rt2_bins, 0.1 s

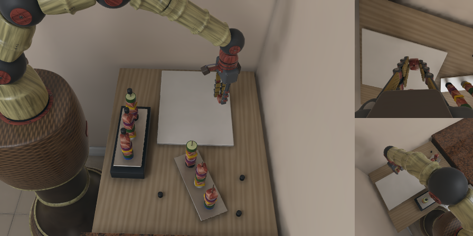R 732 32 129, 1 1 -100, 16 -99 -1, 29. Base. Camera 439 -770 1138, 9 58 -81, 99 -13 1

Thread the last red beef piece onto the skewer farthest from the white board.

0 123 111 134 128 128 129 204 128 128 128
